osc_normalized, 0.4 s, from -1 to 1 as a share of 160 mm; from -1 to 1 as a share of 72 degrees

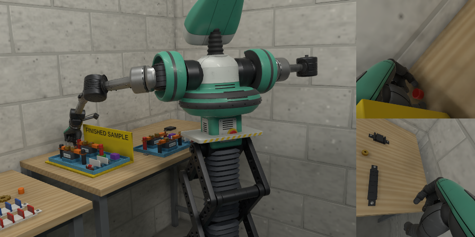R 436 -304 191, 0 0 -100, 100 -1 0, 24, tips 15 20 124, 15 74 126, 7 44 74, -10 40 66, -22 39 59. L 587 525 15, 1 1 -100, -97 -22 -1, 19, tips 14 -23 124, 15 -70 126, 6 -44 74, -10 -41 66, -22 -39 59. Base. Camera -1193 642 502, 91 -36 -20, -37 -93 -3

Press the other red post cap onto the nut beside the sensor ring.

[0.000, 0.000, 0.000, 0.000, 0.000, 0.000, 0.49, 0.000, 0.000, 0.000, 0.000, 0.000, 0.000, 0.000, 0.000, 0.000, 0.000, 0.000, 0.000, 0.000, 0.000, 0.000, 0.000, 0.000, 0.000, 0.000, 0.000, 0.000, 0.69, 0.003, -0.020, -0.001, 0.003, 0.041, 0.000, 0.000, 0.000, 0.000, 0.000, 0.000, 0.000, 0.000, 0.000, 0.000, 0.000, 0.000, 0.000]
